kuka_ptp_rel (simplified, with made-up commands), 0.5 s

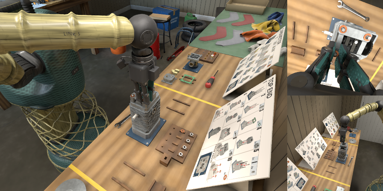R joints 144 40 44 102 -53 -79 56, 709 -242 235, 0 0 -100, 24 97 0, 11. Torso joints 465. Base. Camera 877 -678 655, -27 70 -66, 94 33 -4

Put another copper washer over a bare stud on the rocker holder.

PTP_REL {A1 -0.11, A2 -0.04, A3 -0.08, A4 -0.05, A5 -0.01, A6 0.11, A7 -0.06}
GRIP(22.2)
